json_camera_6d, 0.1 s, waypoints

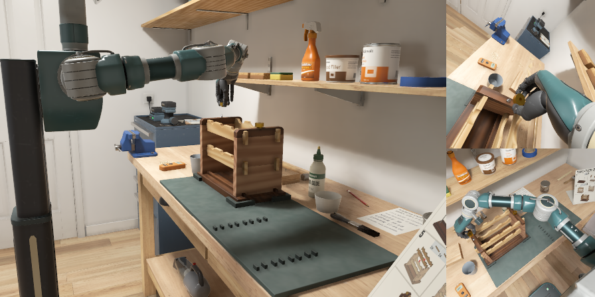R -1 -183 1485, 0 98 20, -34 -19 92, 22, tips 15 25 124, 21 62 125, 3 62 125, -12 56 122, -28 58 109. Base. Camera 448, 1 -98 -21
{"arm": {"position": [-0.001, -0.183, 1.485], "rotation": [-0.940, 0.070, -0.335, -0.342, -0.192, 0.920], "gripper": 0.022, "thumb": [0.015, 0.025, 0.124], "index": [0.021, 0.062, 0.125], "middle": [0.003, 0.062, 0.125], "ring": [-0.012, 0.056, 0.122], "little": [-0.028, 0.058, 0.109]}, "base": [0.000, 0.000, 0.000]}

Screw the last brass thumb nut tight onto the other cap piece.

{"arm": {"position": [-0.005, -0.175, 1.488], "rotation": [-0.940, 0.069, -0.335, -0.342, -0.197, 0.919], "gripper": 0.008, "thumb": [0.014, 0.041, 0.119], "index": [0.021, 0.053, 0.122], "middle": [0.005, 0.054, 0.123], "ring": [-0.012, 0.056, 0.122], "little": [-0.028, 0.059, 0.109]}, "base": [0.000, 0.000, -0.001]}
